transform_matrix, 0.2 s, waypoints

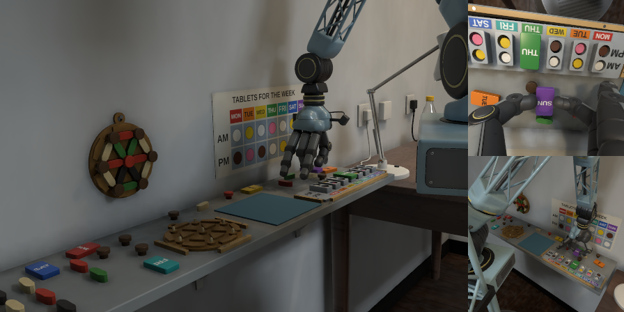R 453 -359 43, 0 4 -100, 29 96 4, 25, tips 0 -27 158, 30 107 171, 0 22 161, -30 109 169. Camera 169 947 340, 37 -91 -19, -93 -37 -4
matrix: -0.957 0.289 0.001 0.453 0.289 0.956 0.039 -0.359 0.010 0.038 -0.999 0.043; gripper: 0.025; thumb: 0.000 -0.027 0.158; index: 0.030 0.107 0.171; middle: 0.000 0.022 0.161; ring: -0.030 0.109 0.169

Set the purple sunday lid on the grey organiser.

matrix: -0.954 0.299 0.001 0.422 0.299 0.954 0.039 -0.389 0.011 0.038 -0.999 0.057; gripper: 0.010; thumb: 0.000 -0.023 0.157; index: 0.030 0.111 0.168; middle: 0.000 0.015 0.158; ring: -0.030 0.101 0.173
